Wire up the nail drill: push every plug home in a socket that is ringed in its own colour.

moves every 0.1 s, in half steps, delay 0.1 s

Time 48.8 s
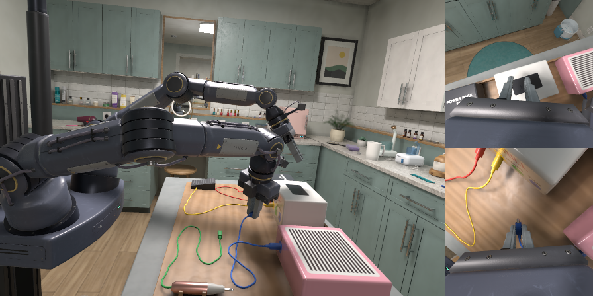C511 R531585440499596529564523427012e468521378 L570549473554582480465500406023e462498502

R534490531518572506500e503502505
R533498527517564504500 L496510501
R534512523515556503500 L496532501
R528524516511538502500 L498556500
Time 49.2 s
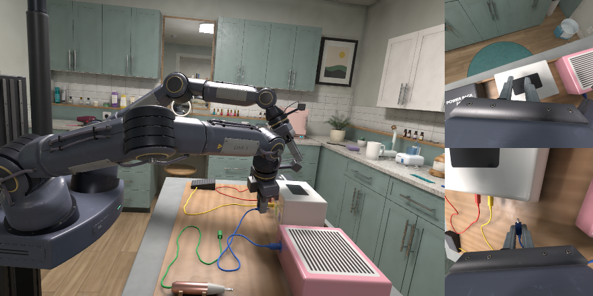C511 R538583446510592538519536409012e468521379 L570550473554582480465500406023e462498503

R518534508504518499500 L498572500
R511530503 L498574500
R506516501 L496560501
R504502499 L496538501
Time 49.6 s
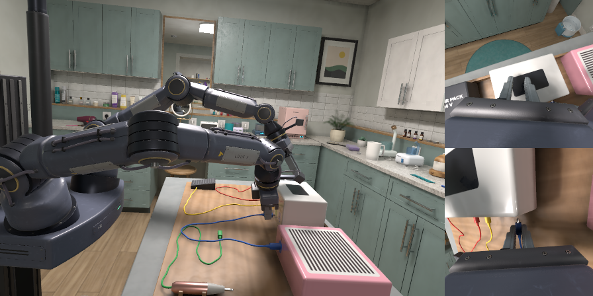C511 R543590448517590540502540409012e469524381 L570564473554582480465500406023e463500503

L496522501
L498512500
R498498500 L498510500
hold
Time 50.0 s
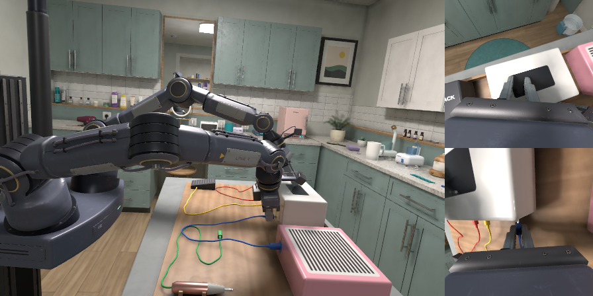C511 R544590448517590540503540408012e470524381 L570570473554582480465500406023e464502504

L498502500
hold
hold
R502500500500500502500 L498504500
R504500499 L498508500
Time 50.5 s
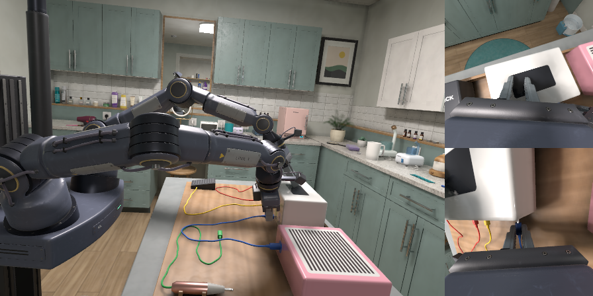C511 R544590448517590540503540408012e470524381 L570570473554582480465500406023e465502504

R504498501500500502500 L498510500
R506498501 L498514500
R508500500 L498516500
R509500502 L498520500
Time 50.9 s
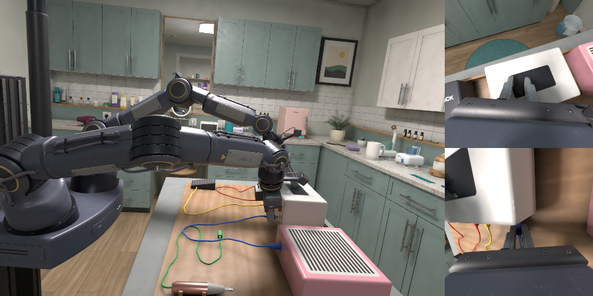C511 R545590448516590540502540409012e471526383 L570570473555581480465500406023e465502504

R513498501
R516498500
R520500499
R521500501501500498500
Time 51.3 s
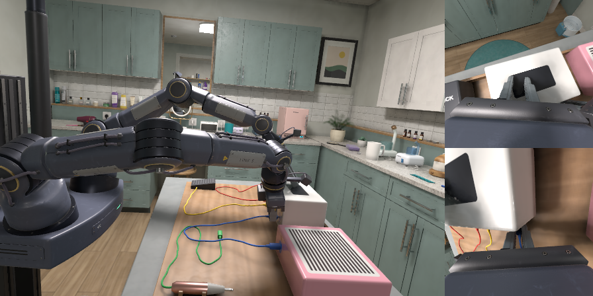C511 R547590448515590540502540409012e472527386 L570570473555581480465500406023e465502504

R521500503
R523500503
hold
hold
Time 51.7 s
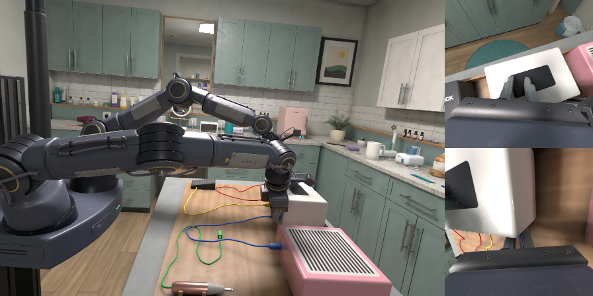C511 R549590448513590541502541409012e473530389 L570570473555581480465500406023e465502504

R521500501
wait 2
R511500502
R500500502
R499500502
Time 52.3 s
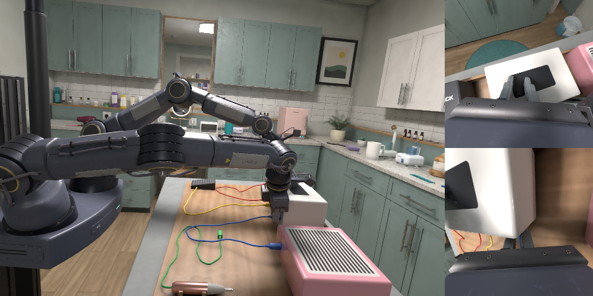C511 R549590448513590541503541409012e473529388 L570570473555581480465500406023e465502504

R497500503 L498520500
hold
hold
R499498502500500500512
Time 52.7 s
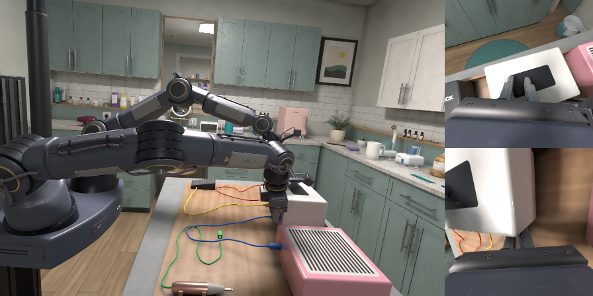C511 R549590448516590541502541409012e472528386 L570570473555581480465500406023e465502504

hold
hold
hold
R497494497
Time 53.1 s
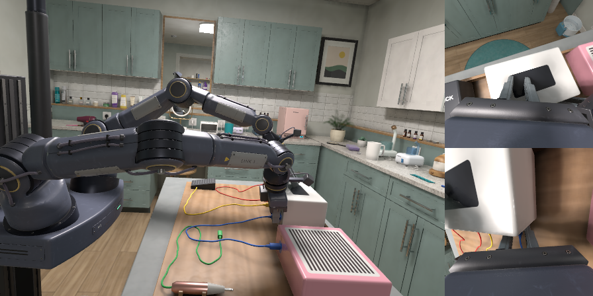C511 R549590449516590541502541409024e472528386 L570570473555581480465500406023e465502504

R488474486498496500500
R475452473498488499500e489476470
R452450462491462496500
R433464454484436492500
